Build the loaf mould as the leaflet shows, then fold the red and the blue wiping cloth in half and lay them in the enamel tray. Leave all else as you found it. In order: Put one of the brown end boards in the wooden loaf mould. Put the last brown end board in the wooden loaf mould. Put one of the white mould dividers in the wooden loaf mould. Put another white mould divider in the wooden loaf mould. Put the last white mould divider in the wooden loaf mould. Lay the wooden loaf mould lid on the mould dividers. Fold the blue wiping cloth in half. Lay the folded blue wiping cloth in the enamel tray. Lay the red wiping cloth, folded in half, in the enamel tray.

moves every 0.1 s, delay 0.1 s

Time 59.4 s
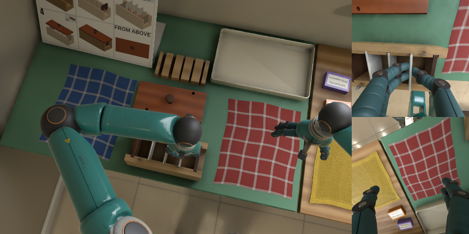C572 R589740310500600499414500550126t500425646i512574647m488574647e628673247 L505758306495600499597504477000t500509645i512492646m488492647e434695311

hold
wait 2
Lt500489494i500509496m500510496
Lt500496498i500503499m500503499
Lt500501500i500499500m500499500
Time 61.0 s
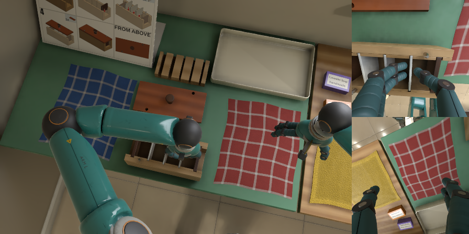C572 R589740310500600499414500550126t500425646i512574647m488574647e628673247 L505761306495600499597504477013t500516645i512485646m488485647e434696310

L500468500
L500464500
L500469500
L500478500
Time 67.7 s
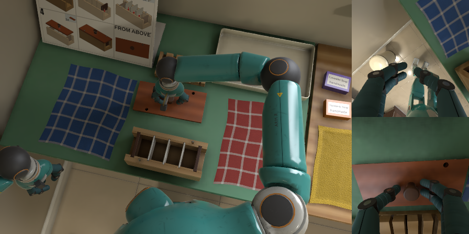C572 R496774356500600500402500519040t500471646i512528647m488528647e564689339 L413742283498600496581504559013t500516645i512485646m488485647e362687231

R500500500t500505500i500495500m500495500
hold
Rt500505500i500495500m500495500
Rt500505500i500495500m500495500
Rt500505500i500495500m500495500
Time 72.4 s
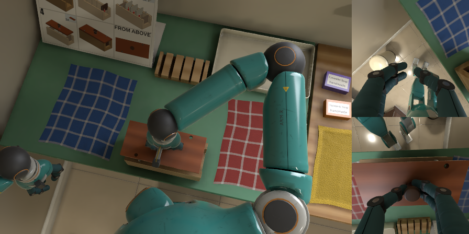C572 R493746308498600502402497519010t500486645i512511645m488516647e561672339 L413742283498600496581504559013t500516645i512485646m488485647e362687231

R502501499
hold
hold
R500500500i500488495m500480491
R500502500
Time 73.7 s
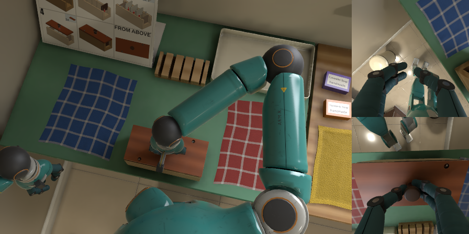C572 R495752307497600503402497519010t500486645i512511645m488516647e561675340 L413742283498600496581504559013t500516645i512485646m488485647e362687231

R500503499
hold
R500499500
hold
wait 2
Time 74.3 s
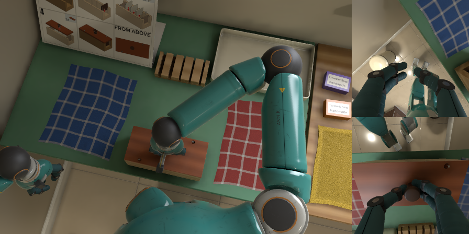C572 R495753307498600503402497519010t500486645i512511646m488516647e560676340 L413742283498600496581504559013t500516645i512485646m488485647e362687231

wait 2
R500500500t500512495i500493497m500487495
Rt500502499i500499499m500498499
R501500500t500499500i500501500m500501500
Rt500498500i500502500m500502500
Rt500497500i500503500m500503500
Rt500493500i500507500m500505500
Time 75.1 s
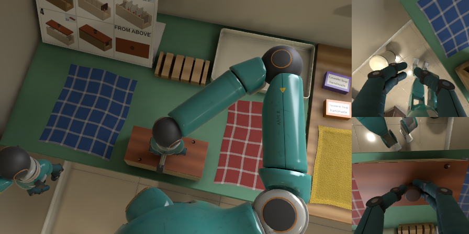C572 R495753307497600503402497519015t500484645i512513646m488519647e561676340 L413742283498600496581504559013t500516645i512485646m488485647e362687231

Rt500485500i500516500m500512499
Rt500485500m500509499
Rt500487500i500509501m500505500
Rt500492500i500502501
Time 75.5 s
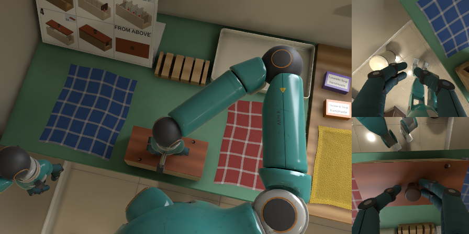C572 R495753307497600503402497519040t500471645i512527646m488529646e561676340 L413742283498600496581504559013t500516645i512485646m488485647e362687231

R500495500m500499500 L500501503t500507500i500493500m500493500
R500481500t500499500 L499502509500498500500t500515500i500485500m500485500
R497470502500498500500t500494500i500509500m500509500 L498504516500496500500t500522500i500478500m500478500
R490471507500493500500t500489500i500516500m500516500 L497506522501494500500t500523500i500477500m500477500
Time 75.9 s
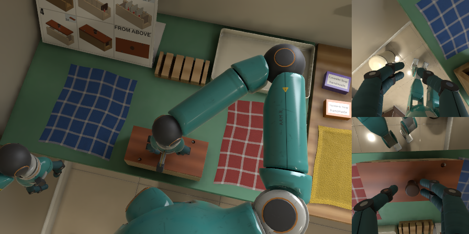C572 R495748307497600503402497518046t500465645i512528647m488528647e561674339 L412743285498600496579504561032t500525645i512476647m488476647e363688233

R484481513500488499500t500490500 L497508527501493500500
R480492517500484499500 L497509531501492500500
R477500519500481500500m500503500 L497509534501492500500i500496500
R476503520500480500500 L497509534501491500500
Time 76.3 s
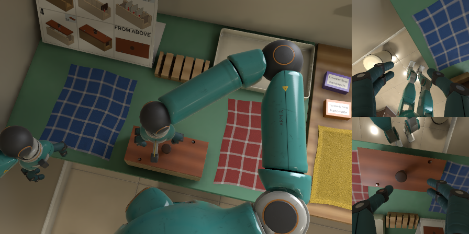C572 R488741313498600502400498499071t500455645i512543647m488543647e558669339 L411746298499600496572504569070t500544645i512457647m488457647e365693240

R476504520500480499500 L496510534501491500500
R476504519500481499500 L496510534501492500500
R476505519500481500500 L496510534501492500500
R476506519500480500500 L496509534502491500500
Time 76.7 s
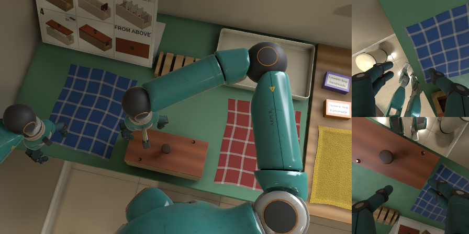C572 R477743321498600501405499470072t500455645i512543647m488544647e551672339 L409751313499600496563503578071t500545645i512456647m488457647e369698251

R477507519501480500500e481504499 L497509534502491500500
R477507519501481500500 L497509534501492500500
R476507520500481500500 L496510534501492500500
R477508519500480500500 L496509534501491500500
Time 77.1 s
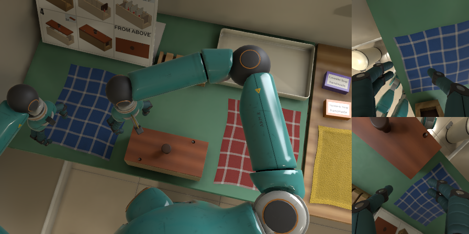C572 R467746330499600500417499444072t500455645i512544647m488544647e542675339 L408755327500600498552502585071t500545645i512456647m488457647e375701260

R478509518501480500500 L497510533501491500500
R479512517501481500500 L497509534502492500500
R481516516501481500500 L496510533502492500500
R483519514500480500500 L496509532501492500500
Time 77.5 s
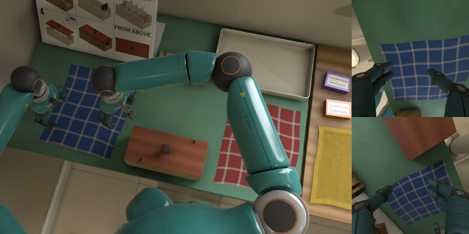C572 R457750337499600500437499422072t500455645i512544647m488544647e533679337 L406759342500600499541501591071t500545645i512456647m488457647e382703270

R485521512500480499500 L497508530501492500500
R487523511501481499500 L498507525501494501500
R488522510501484500500 L498506519501495501500
R491517508501488501500 L499503513
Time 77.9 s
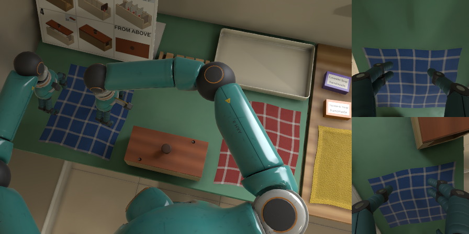C572 R451760342500600500462500408072t500455645i512544647m488544647e525686334 L405763354500600499531501595071t500545645i512456647m488457647e391703280

R495511505500492500500 L499502508501498500500
R498504502500496500500
hold
hold
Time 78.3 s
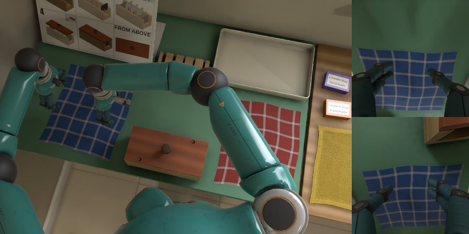C572 R449764344500600500471500404072t500455645i512544647m488544647e521690333 L405764357500600500528500596071t500545645i512456647m488457647e395702283

hold
hold
R500509498500499500500e499501499 L500509498
R501518496 L499517496
R502522495 L499522496499499500500
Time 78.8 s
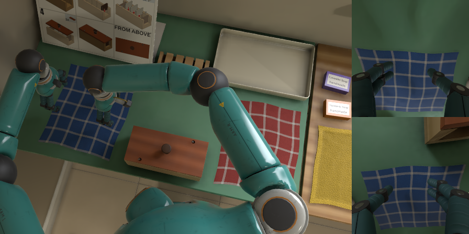C572 R449766344500600500472500404072t500455645i512544647m488544647e521689333 L405766356500600500528500596071t500545645i512456647m488457647e395703282

R502520497 L499521498
R502518499 L500518499
R501515500 L499515499
R500509500 L500509499
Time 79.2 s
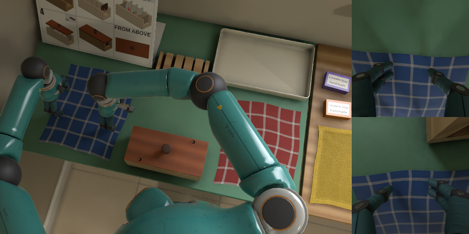C572 R450774343500600500472500404072t500455645i512544647m488544647e521694332 L404774355500600500528500596071t500545645i512456647m488457647e396707282

hold
hold
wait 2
R500501500 L500501500
R500503500 L500503500
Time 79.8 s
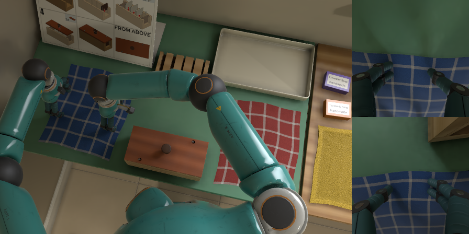C572 R449776343500600500472500404072t500455645i512544647m488544647e521696331 L404776355500600500528500596071t500545645i512456647m488457647e396708282

R500504500 L500504500
R500503500 L500503500
R500503500 L500503500
R500504500 L500504500
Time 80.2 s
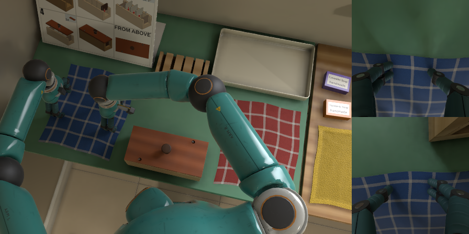C572 R449777342500600500472500404072t500455645i512544647m488544647e520696331 L404777355500600500528500596071t500545645i512456647m488457647e397708282

L500504500
Ri500501500 Lm500499500
L499504500
Lm500499500
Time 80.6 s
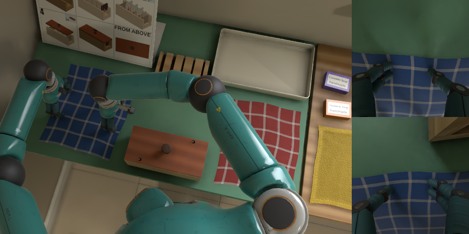C572 R449777342500600499472499404072t500455645i512543646m488543647e520697331 L404778355500600499528501596071t500545645i512456647m488457647e397708282

Rm500501500
hold
Rt500505501i500496501m500496500 Lt500496500i500504500m500504500
Rt500512500i500488500m500488500 Lt500488500i500512500m500512500
Rt500512500
Rt500512500i500488500m500488500 Lt500488500i500512500m500512500
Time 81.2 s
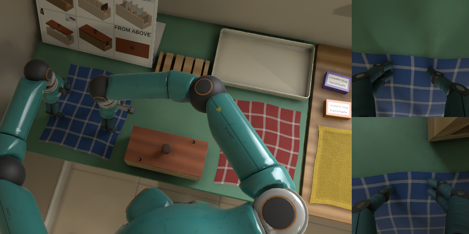C572 R449777342499600499472499404066t500459646i512542646m488541647e520697331 L404778355499600499528501596067t500542645i512457646m488458646e397709282

R501503503502500499500t500512500i500488500m500488500 Lt500488500i500499500m500498500
Rt500512500i500488500m500501500 Lt500488500
Rt500512500i500488500 Lt500488500
Rt500512500i500500499 Lt500487500
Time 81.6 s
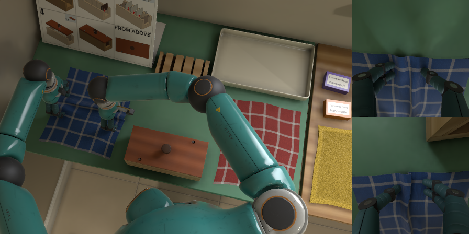C572 R449777341499600499473499404044t500473646i512532647m488536647e520697331 L404778355500600499528501596052t500529646i512459647m488459647e397709282

Rt500509497i500489498m500489499 Lt500493498i500505500m500505500
Rt500518491i500478495m500477496 Lt500483493i500516498m500516498
Rt500525485i500470491m500469492 Lt500474487i500526496m500526496
Rt500521489i500477493m500473493 Lt500475487i500528495m500528495
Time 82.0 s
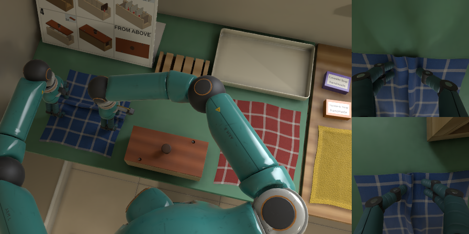C572 R449777342500600499473499404024t500488642i512525645m488532646e520697331 L404778355500600499528501596040t500517644i512460646m488460646e397709282

Rt500513494i500485495m500482494 Lt500482491i500524495m500523495
Rt500509498i500489498m500488497 Lt500489497i500517496m500516496
R500500500500500500500i500489497 Lt500492499i500512497m500512497
Rt500508497m500488496 Lt500492499i500509498m500512497
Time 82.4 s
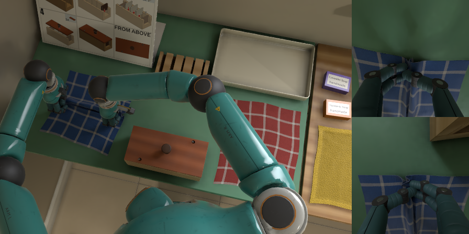C572 R449778343500600500472500404000t500504635i512505640m488512642e520697331 L404778355500600499528501596000t500493633i512488641m488485642e397709282

Rt500506498i500495499m500490497 Lt500492498i500508498m500513496
Rt500502501i500499501m500494499 Lt500494499i500505499m500512496
Rt500498503i500501502m500497500 Lt500497501i500502500m500510497
R500500500t500495504i500503502m500499500 L500501499t500501502i500500501m500508498
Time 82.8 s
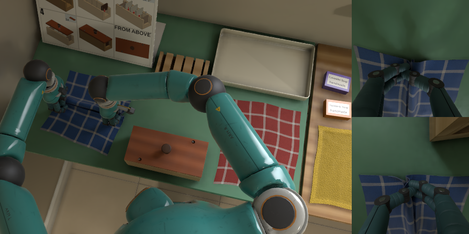C572 R449777343500600500472500404000t500505638i512505642m488512644e520697331 L404778356500600500528500596000t500491636i512491642m488484645e397709282

R500497500t500484506i500511503m500506501 L500497499t500515506i500492502m500499499
R500494500t500469507i500521503m500517502 L499495499t500533508i500482503m500487500
Rt500465506i500522503m500521502 L499495500t500537507i500477503m500481501
Rt500474502i500520501m500517501 Lt500531504m500483502
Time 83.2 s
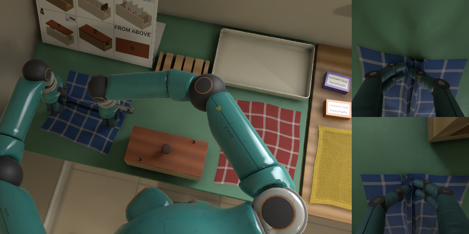C572 R449775342500600500472500404019t500484645i512519646m488521646e520696331 L404776355500600500528500596015t500512644i512480645m488479645e396708282

Lt500517501
Rm500504500
hold
Lt500502500
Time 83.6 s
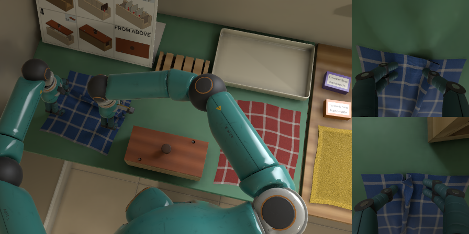C572 R449775342500600500472500404051t500465645i512534647m488534646e520696331 L404776355500600500528500596050t500534646i512467646m488466647e396708282

L501501501
L501502501t500501500
hold
hold
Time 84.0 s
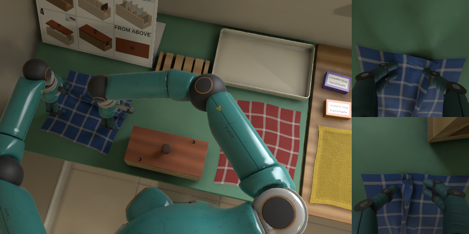C572 R449775342500600500472500404052t500465645i512534647m488534646e520696331 L404776356500600500528500596051t500535646i512467646m488466647e397708282

hold
R500503500 L500503499
R500506500 L500506499
hold
hold
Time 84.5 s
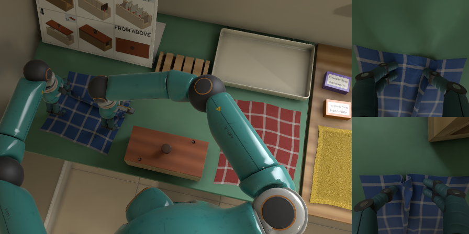C572 R449777342500600500472500404052t500465645i512534646m488534646e520696331 L404777355500600500528500596052t500535646i512467646m488466647e397708282

hold
L499502500t500499500
hold
R500501501
R500502501 L499503500
R500503501
hold
R500503500i500499501
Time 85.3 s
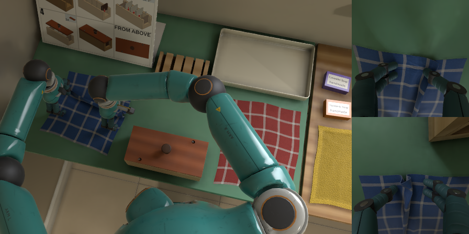C572 R449777342500600500472500404052t500465645i512535646m488534646e520697331 L404777355500600500528500596052t500535645i512466646m488466647e397709282

L499504500
R500504501
hold
Li500499501
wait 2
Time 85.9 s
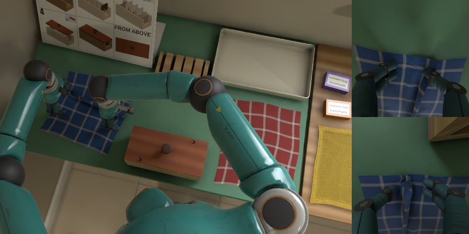C572 R449777342500600499472499404052t500465645i512534646m488534646e520697331 L404777355500600500528500596052t500535645i512466647m488466646e397709282

Rt500508500i500492500m500492500 Lt500492500i500508500m500508500
Rt500512500i500488500m500488500 Lt500488500i500512500m500512500
Rt500512500m500488500 Lt500488500i500512500m500512500
R501504503t500512500i500501500m500488500 Lt500488500i500500499m500501500
Rt500511500m500488500 L500504503t500494500i500502499m500502499
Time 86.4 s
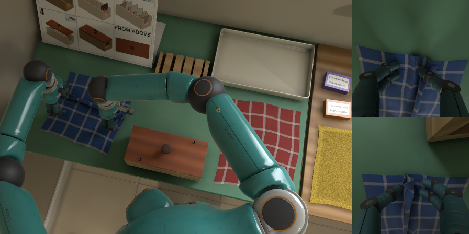C572 R449777341500600499473499404034t500476645i512531647m488523647e520697331 L404777354500600499527501596035t500524646i512471647m488471647e397709282

Rt500510497i500489498m500492498 Lt500489496i500512497m500511497
Rt500520491i500477495m500483494 Lt500481491i500522495m500522495
R501504503t500526485i500470491m500475489 Lt500475486i500527492m500529492
Rt500521488i500477492m500478491 Lt500480489i500520493m500525492
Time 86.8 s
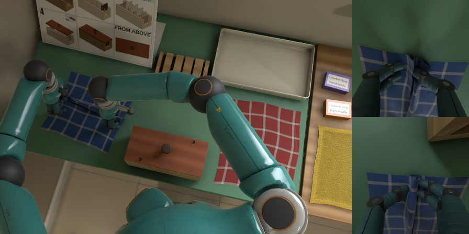C572 R449777342500600499473499404005t500494640i512519644m488512644e520697331 L404778355500600499528501596007t500507640i512484644m488480644e397709282

Rt500514493i500483495m500484494 Lt500487494i500514495m500516494
Ri500487496m500485494 Li500515495m500514495
Rt500512494i500489497m500485494
Rt500511495i500490497m500486495 Lt500488494m500514495
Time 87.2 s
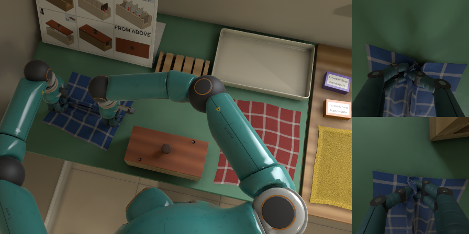C572 R449777343500600500472500404000t500497639i512510643m488509644e520697331 L404778355500600500528500596000t500502638i512489643m488489643e397709282

Rt500509497i500492498m500488496 Lt500489495i500513495m500513495
Rt500507498i500494499m500490497 Lt500492497i500511496m500511496
Ri500494498m500490496 Lt500493498i500510497m500510497
R501502499 L500501500i500509497
Lt500493498m500509497
R500501500 L500500499
R500497500m500490496 L500497499
R500493499 L500493499i500510496m500510496
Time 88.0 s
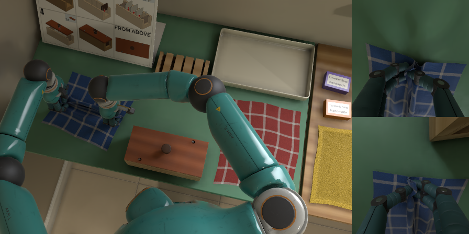C572 R449777343500600500472500404000t500497641i512511644m488509645e520697331 L404778355500600500528500596000t500502640i512489645m488489645e397709282

R499490500t500507497 L501489500
R499489500 L501489500
R499490500 L501490500i500510496
R499491500499500500500 L501491500
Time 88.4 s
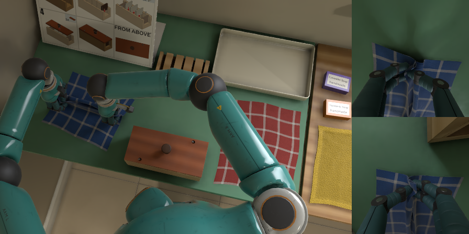C572 R449773343500600500472500404000t500497641i512511644m488509646e521695332 L404774355500600500528500596000t500502641i512489645m488489645e396707282

R499495500
L500499500
hold
hold
